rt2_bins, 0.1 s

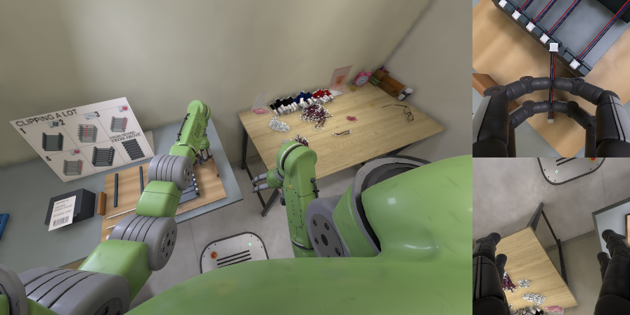R 283 -219 122, 10 -2 -99, 29 96 1, 126, tips 18 -79 144, 18 79 144, -18 79 144, -18 -78 144. L 531 57 32, -36 22 -90, 68 73 -9, 0, tips 18 8 130, 18 -7 130, -18 -8 130, -18 7 131. Base. Camera 99 -18 706, 51 -13 -85, -25 -97 0

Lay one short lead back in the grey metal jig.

0 128 128 128 128 128 128 0 128 128 128 128 128 128 128 128 128 128 128 128 128 127 130 128 128 128 255 128 128 128 128 126 130 128 126 129 128 130 129 128 128 128
